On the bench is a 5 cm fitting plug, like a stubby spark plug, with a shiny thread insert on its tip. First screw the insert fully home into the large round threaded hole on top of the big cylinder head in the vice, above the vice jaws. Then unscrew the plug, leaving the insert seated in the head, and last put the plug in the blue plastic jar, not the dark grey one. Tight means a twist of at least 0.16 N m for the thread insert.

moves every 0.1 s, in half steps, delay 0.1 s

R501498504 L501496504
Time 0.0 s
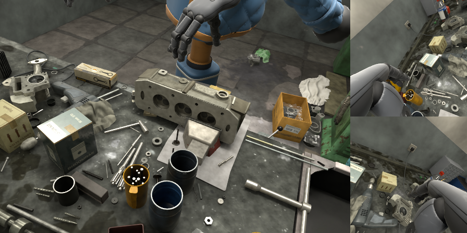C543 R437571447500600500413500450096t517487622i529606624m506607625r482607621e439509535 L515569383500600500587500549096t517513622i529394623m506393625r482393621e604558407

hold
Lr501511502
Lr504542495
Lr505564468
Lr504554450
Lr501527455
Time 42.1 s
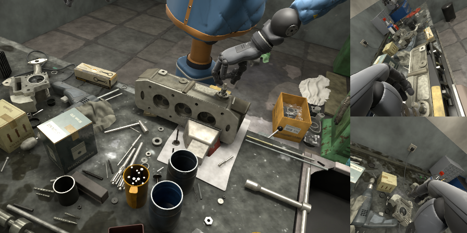C543 R437571447500600500413500450096t517487622i529606624m506607625r482607621e439508535 L547609411500600501600500504024t517473624i525433624m506433625r487460566e625507418

L501498502498476501500
L501498502500476500500e525538525
L501496504500474500500e518530521
L501498504499462498500e525544530
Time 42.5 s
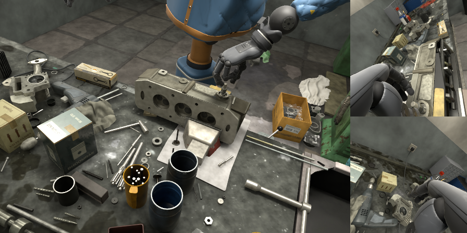C543 R437571447500600500413500450096t517487622i529606624m506607625r482607621e439509535 L547609411500600501597500523024t517473624i525433624m506433625r487460566e632515425

L501498502500448500500e527560537
L500498500501462502500
hold
L501498502500498500500
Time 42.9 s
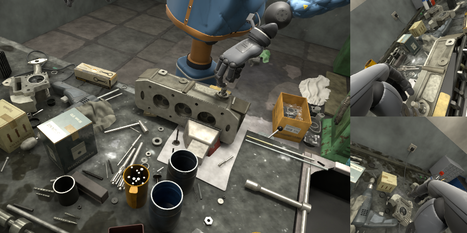C543 R437571447500600500413500450096t517487622i529606624m506607625r482607621e439509535 L547609410499600501587500549024t517473624i525433624m506433625r487460566e637525431

hold
Lt500498500i500501500m500502500
L499504504t500497500
L500512506t501488497i500505499m500506498r500500498
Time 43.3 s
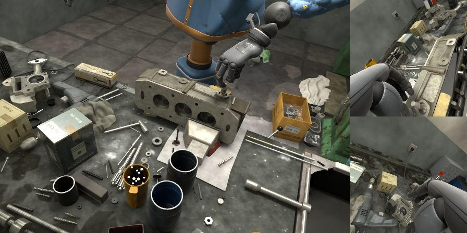C543 R437571447500600500413500450096t517487622i529606624m506607625r482607621e439509535 L546609410500600501587500549023t517473624i525433624m506434625r487460566e637525432

L501520504t500499500i500499500m500501500r500500501
L501526502i500501500r500500501
L499524503r500500501
L499518504
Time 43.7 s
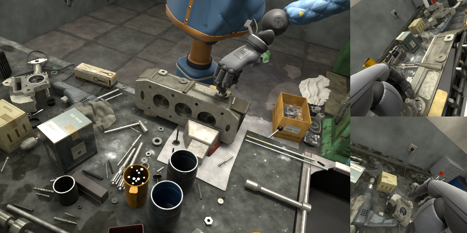C543 R437571447500600500413500450096t517487622i529606624m506607625r482607621e439509535 L546614411500600501587500549017t517469623i525434624m506437624r487460567e636528430

L501512504m500499500
L501508504
hold
L501498502
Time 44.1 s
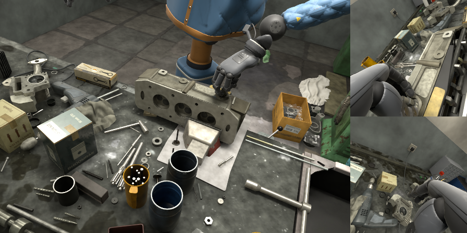C543 R437571447500600500413500450096t517487622i529606624m506607625r482607621e439509535 L546618411500600501587500549019t517471624i525435624m506435624r487460567e635531430

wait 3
Lt500504501i501495502m500503498
Lt500516502i502482503m500514488
Lt500530501i503472502m500520471
Lt500536498i503469499m500518458
Lt500529496i502476496m500514462
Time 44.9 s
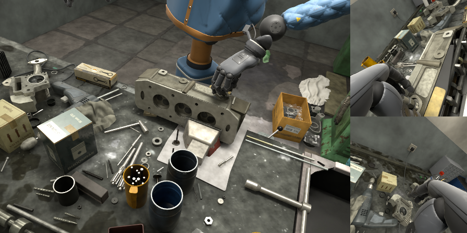C543 R437571447500600500413500450096t517487622i529606624m506607625r482607621e439509535 L546618410500600501587500549037t517484626i527419627m506443617r487460567e635531429

L500486506498500501500
Lm500512466
Lm500511464
Li500499500m500511461
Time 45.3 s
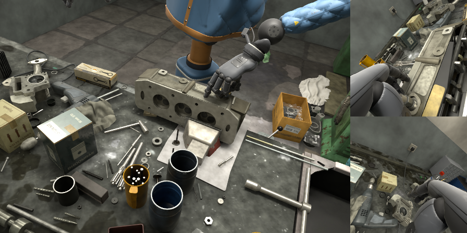C543 R437571447500600500413500450096t517487622i529606624m506607625r482607621e439508535 L546620410501600501587499549076t517512622i529396624m506445609r487460567e635532429

Lm500510459
Lm500511458
Lt500490502i499509502m500510461
L501474508497506503500t500484502i499514501m500510465
L501472508495512504500t500482502i498515501m500509467
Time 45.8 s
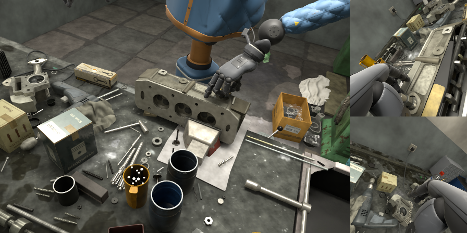C543 R437571447500600500413500450096t517487622i529606624m506607625r482607621e439508536 L547621410500600501587499549070t517509623i529399625m506447608r487460567e635532429

L501472508492520507500t500487501i499511500
L501470508492526509500t500489500i499511500
L498470507491530510500t500487500i499512500
L496470508491534510500t500488500i499511500
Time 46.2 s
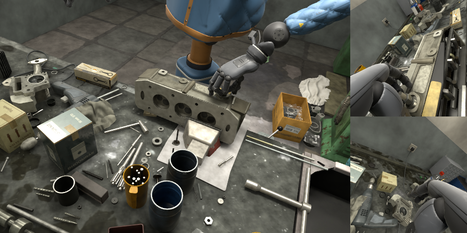C543 R437571447500600500413500450096t517487622i529606624m506607625r482607621e439508536 L547620410497600499594504534044t517491624i527415625m506446609r487460567e634528428

L497468509491536510500t500489500i499512500
L503492503492534507500t500489500i499512500
L501498497492534509500t500495500i499506500
L502496499492534509500t501489498i499510498m500500498r500500499
